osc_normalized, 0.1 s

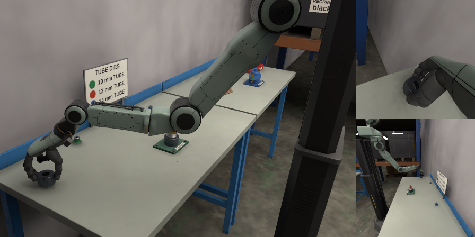R 679 355 45, 0 0 -100, 86 51 -1, 50, tips 20 20 149, 31 89 150, 8 89 150, -13 50 71. Camera -111 955 684, 41 -82 -41, -88 -47 6

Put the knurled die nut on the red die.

[0.002, 0.001, 0.072, 0.000, 0.000, 0.000, 0.38, 0.000, 0.000, 0.000, 0.000, 0.000, 0.000, 0.000, 0.000, 0.000, 0.000, 0.003, -0.006]
